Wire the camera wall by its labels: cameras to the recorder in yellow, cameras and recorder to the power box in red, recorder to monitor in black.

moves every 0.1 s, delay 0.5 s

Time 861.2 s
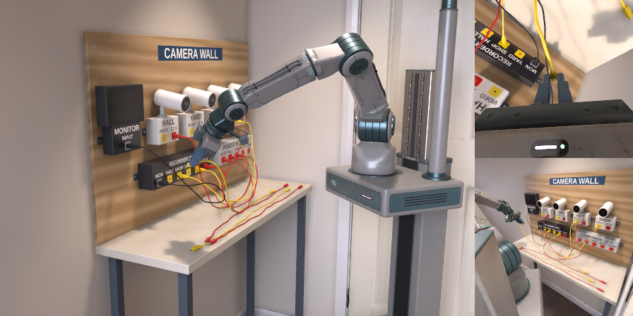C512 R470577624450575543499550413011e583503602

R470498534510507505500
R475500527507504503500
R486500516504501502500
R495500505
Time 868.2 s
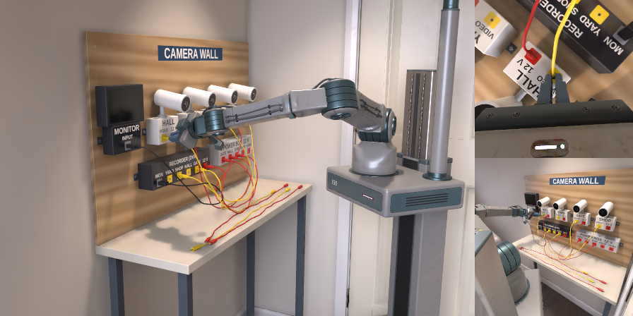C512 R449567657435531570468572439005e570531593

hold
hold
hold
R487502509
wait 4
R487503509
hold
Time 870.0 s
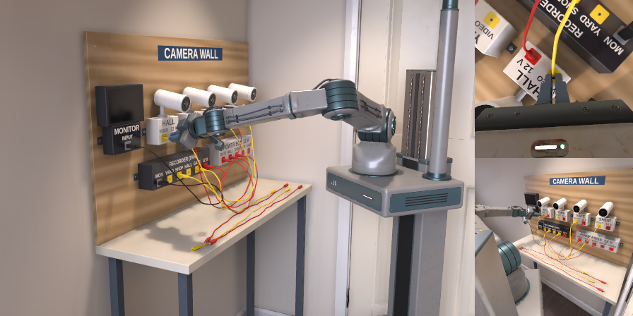C512 R449567657434530569468572438005e571532593

R501500499
hold
R502500499
hold
hold
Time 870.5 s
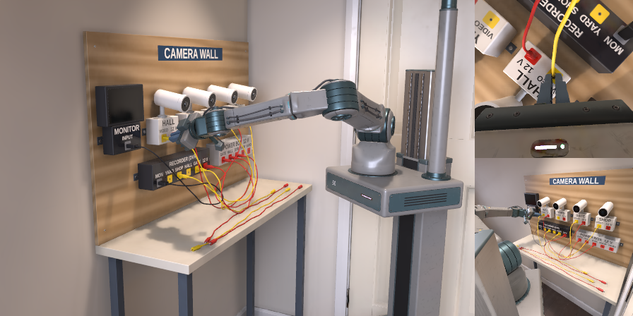C512 R449567657434530569468572438005e572532592

R502500499500500500526
hold
R502500499
hold
hold
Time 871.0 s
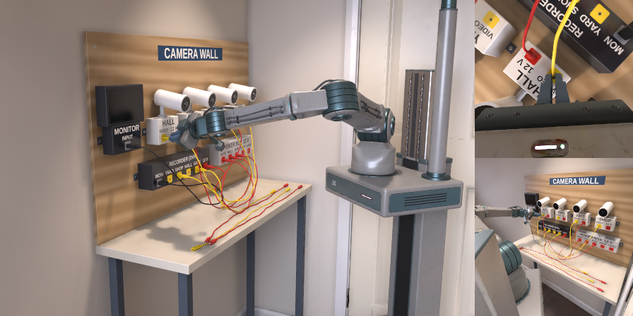C512 R449567657434529569468572438005e572532592

hold
R500499501
hold
R500500501
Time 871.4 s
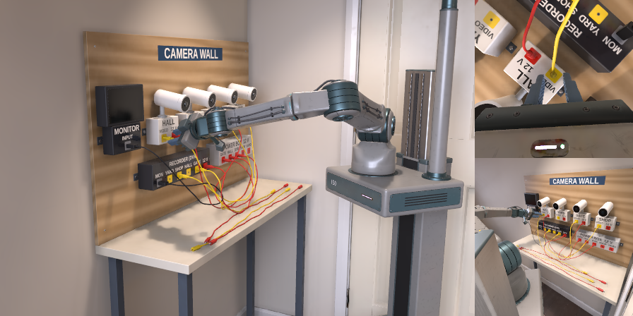C512 R450567657434529569468572438031e572532592

R509500496
R526500488
R542500484499501501500
R552504488497504502500
R556507496495507503500
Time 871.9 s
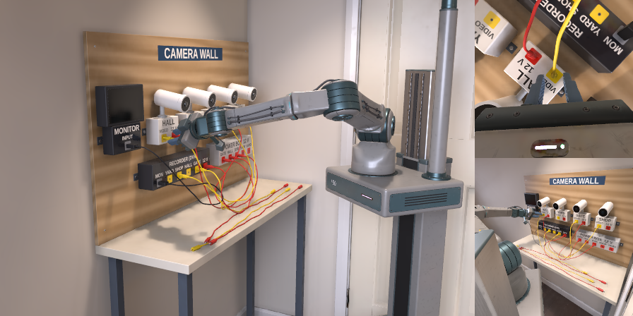C512 R450567657434529569468572438031e572532592

R558508501495509504500
R557507508495509504500
R555507517494509504500
R550506528494510504500
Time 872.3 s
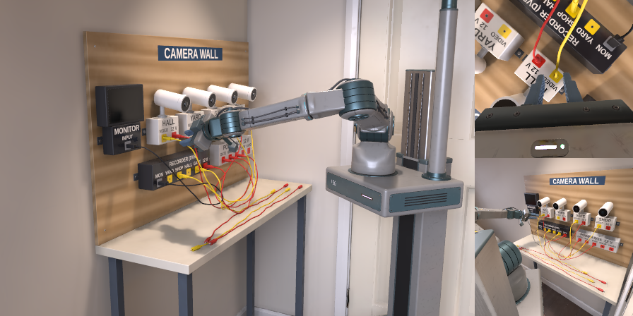C512 R466568652435530570466570438031e587531586

R543504537494511505500
R537503544494511505500
R532502549493511505500
R530501552493511505500
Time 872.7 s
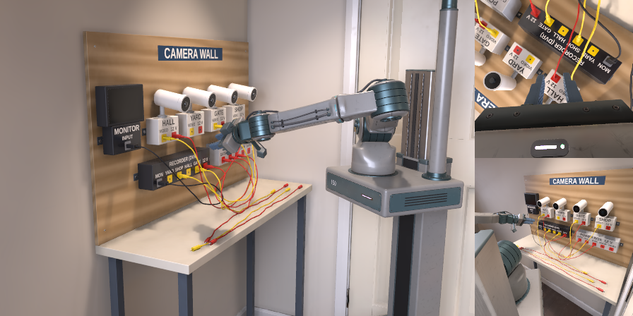C512 R490571655441532575454563437031e605531581

R529501552493511505500
R529501551493511505500
R529500551493511505500
R529501550494512505500
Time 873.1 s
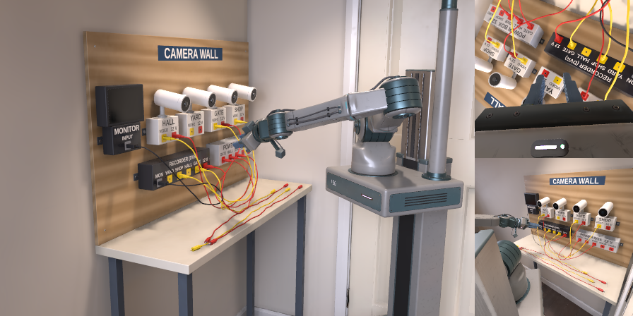C512 R507572673451535580440553440031e608528582

R529501550494513504500
R530501550493514503500
R530502551492516503500
R531502551492517502500
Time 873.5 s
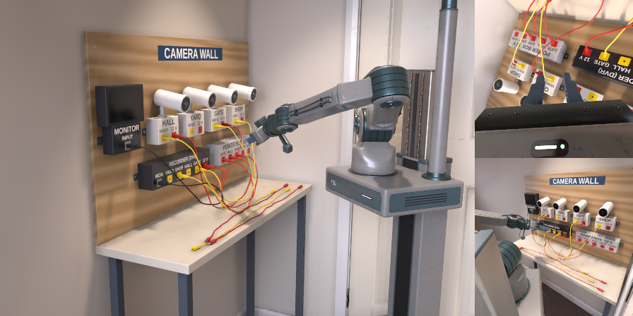C512 R519573695461541583427542446031e600520586

R530501549492515502500
R529504549492513503500
R527508549492512504500
R521518546494510505500
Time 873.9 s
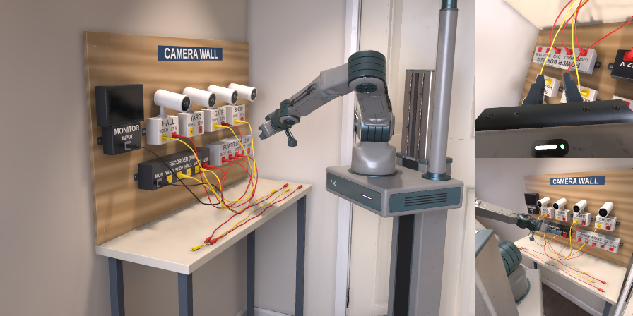C512 R532574717477548585415532458031e585510596

R514531540496508507500
R505543529497506508500
R497550518497504509500
R492554511497504508500
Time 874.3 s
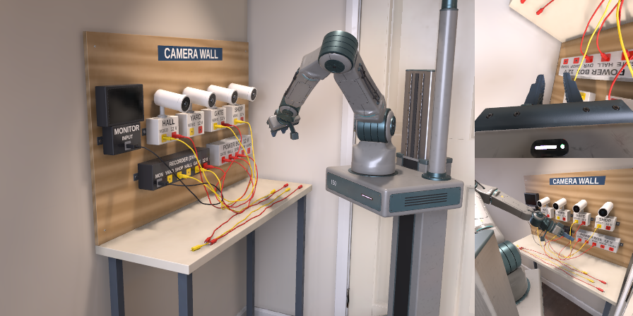C512 R545576738492557582407524473031e569497617

R490556507496506507500
R488556505495507506500
R488556505494507505500
R489552505495506503500
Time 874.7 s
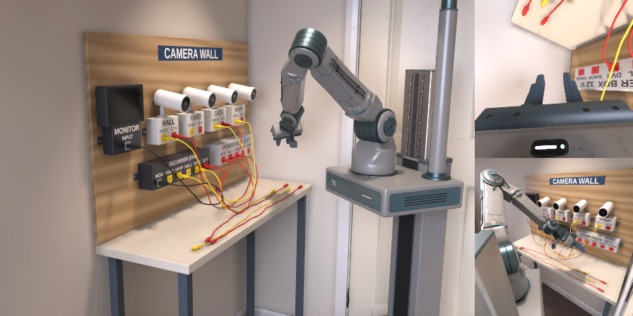C512 R547593752493560579402512482031e551500638

R490544504497504502500
R493530502498502502500
R497513501
hold
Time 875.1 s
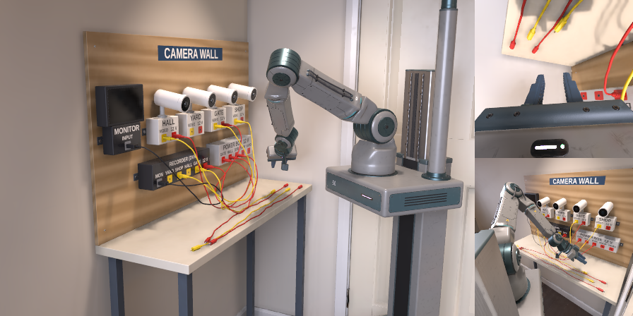C512 R543617755495565576400502491031e536515650

R500500500
hold
R500504502500501499500
R499510505500503499500
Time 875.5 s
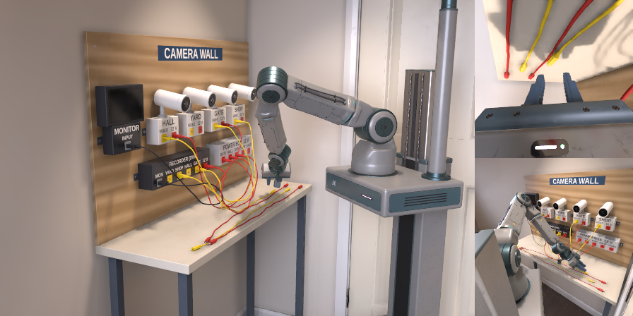C512 R539631756496567574400500495031e530525655

R498514506500503500500
R498514503500502500500
R499510501
R497505501
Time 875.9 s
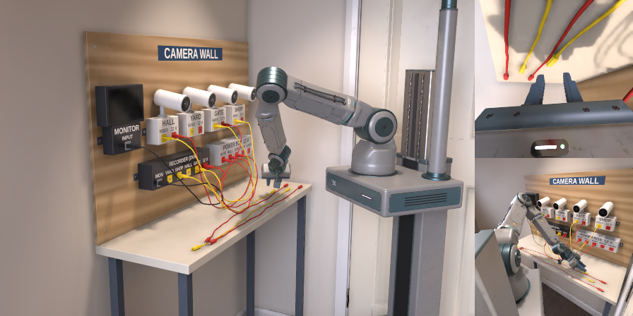C512 R540631756497567574400500496031e530526655

R495501503500500500485
R494499503
R495501502
R498503501
